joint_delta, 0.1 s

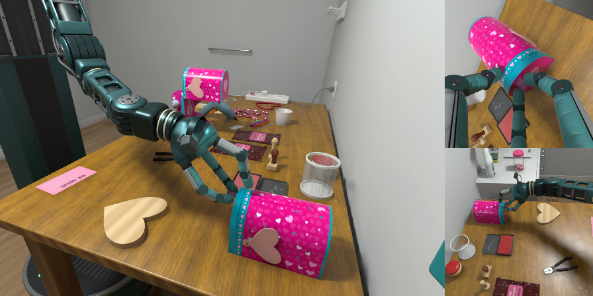R joints 28 30 48 98 -28 77, 685 -210 108, 68 0 -73, -73 0 -68, 29, tips 0 -35 152, 15 8 154, -14 8 154. Torso joints 714. Camera 784 -578 373, -28 86 -42, 94 33 3

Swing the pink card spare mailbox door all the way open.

R501493513489499512499t500501500i499500500m501500500
